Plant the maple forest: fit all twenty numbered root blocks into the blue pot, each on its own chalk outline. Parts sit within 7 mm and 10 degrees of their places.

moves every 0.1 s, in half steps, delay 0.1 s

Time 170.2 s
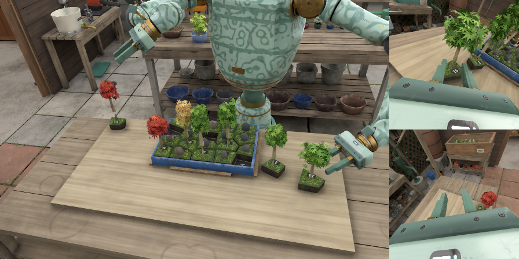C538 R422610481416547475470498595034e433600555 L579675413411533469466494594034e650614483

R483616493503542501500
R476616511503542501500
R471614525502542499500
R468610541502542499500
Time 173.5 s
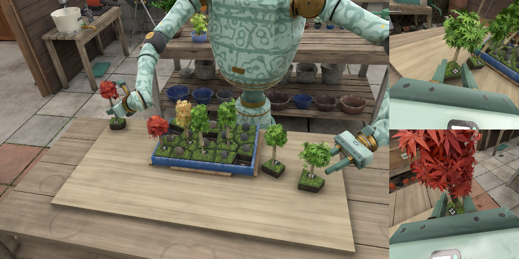C538 R395676512426546549552493585034e445625552 L579675413411533469466494594034e650614483

hold
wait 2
R501500502500500500497
R500500500500500500507
hold
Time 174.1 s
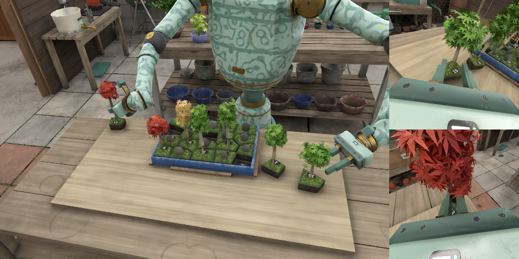C538 R395676512426546549552493585012e445625552 L579675413411533469466494594034e650614483

hold
hold
R501498502
hold
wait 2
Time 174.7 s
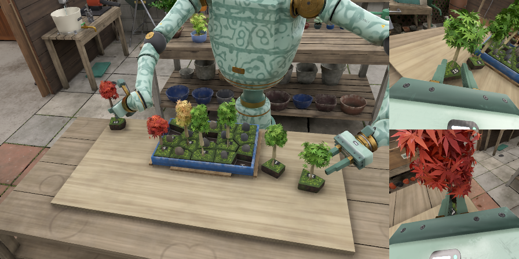C538 R395676512426546549552493585012e445625552 L579675413411533469466494594034e650614483

R500486500500498500500
R500470500500494500500
R499458496500484500500
R501450491501470502500
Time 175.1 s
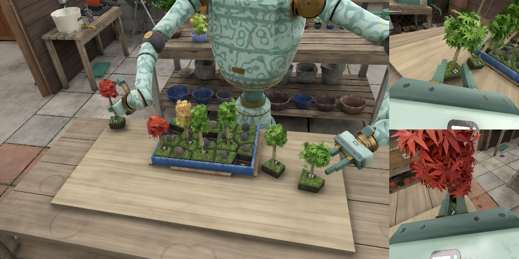C538 R395673512425546548550493586012e443625554 L579675413411533469466494594034e650614483

R512438474501452502500
R528428458500438500500
R545428446500430500500
R557434440501426502500
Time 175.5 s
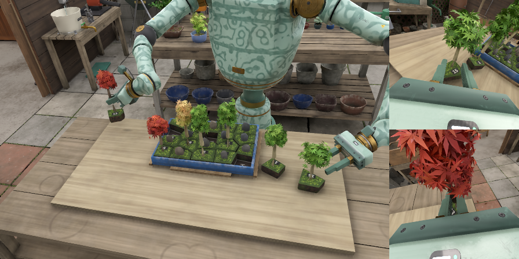C538 R397661507414546521521493598012e433621564 L579675413411533469466494594034e650614483

R572446441501424502500e466452531
R584458445500424500500
R595468452500424500500
R602476458500424500500
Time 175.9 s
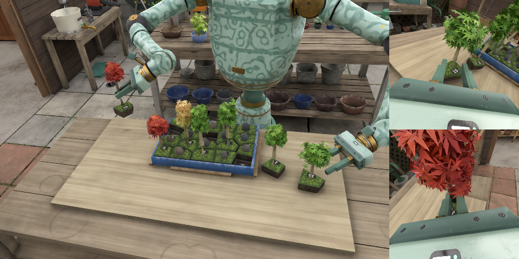C538 R411650495415546475468493595012e426612572 L579675413411533469466494594034e650614483

R608482464500422500500
R612488469500422500500
R614492475500422500500e485470529
R615496478500424500500e487470524
